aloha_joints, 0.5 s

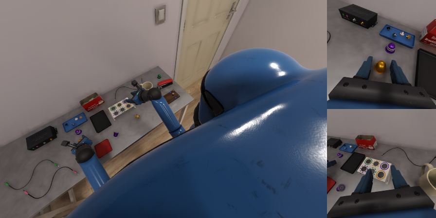R joints 2 -5 129 24 -74 156, 534 -143 948, 73 36 -58, 45 -90 0, 51. L joints 0 -10 110 -18 -49 -159, 549 266 822, 78 22 -58, 28 -96 0, 51. Torso joints 630. Base. Camera 80 -42 1538, 37 -31 -88, -65 -76 0
[-0.001, -0.169, 1.924, -0.305, -0.848, -2.770, 0.54, 0.031, -0.084, 2.249, 0.414, -1.292, 2.722, 0.54, 0.630, 0.000, 0.000, 0.000]

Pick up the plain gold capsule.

[-0.001, -0.168, 1.925, -0.305, -0.850, -2.771, 0.27, 0.031, -0.084, 2.248, 0.414, -1.291, 2.722, 0.54, 0.630, 0.000, 0.000, 0.000]
